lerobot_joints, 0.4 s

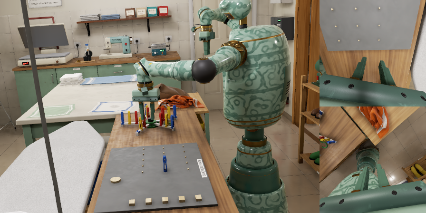R joints 131 45 -91 130 -92 113 -132, 299 -159 328, 0 0 -100, 0 -100 0, 21. L joints 116 93 -113 111 122 -107 -25, 351 494 145, 0 0 -100, 97 22 0, 33. Torso joints 369. Base. Camera -371 1798 598, 44 -86 -27, -90 -44 -7
{"right_j1.pos": 131.4, "right_j2.pos": 45.3, "right_j3.pos": -91.5, "right_j4.pos": 129.9, "right_j5.pos": -92.1, "right_j6.pos": 112.7, "right_j7.pos": -131.9, "right_grip.pos": 19, "left_j1.pos": 116.1, "left_j2.pos": 93.1, "left_j3.pos": -112.6, "left_j4.pos": 110.9, "left_j5.pos": 122.3, "left_j6.pos": -107.4, "left_j7.pos": -24.7, "left_grip.pos": 30, "t1.pos": 368.9, "forward.pos": 0.0, "left.pos": 0.0, "turn_left.pos": 0.0}

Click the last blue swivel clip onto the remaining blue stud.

{"right_j1.pos": 131.5, "right_j2.pos": 45.3, "right_j3.pos": -91.4, "right_j4.pos": 129.9, "right_j5.pos": -92.1, "right_j6.pos": 112.8, "right_j7.pos": -131.9, "right_grip.pos": 19, "left_j1.pos": 120.0, "left_j2.pos": 108.3, "left_j3.pos": -110.0, "left_j4.pos": 104.9, "left_j5.pos": 123.3, "left_j6.pos": -117.9, "left_j7.pos": -33.5, "left_grip.pos": 30, "t1.pos": 368.4, "forward.pos": 0.0, "left.pos": -0.1, "turn_left.pos": 0.0}
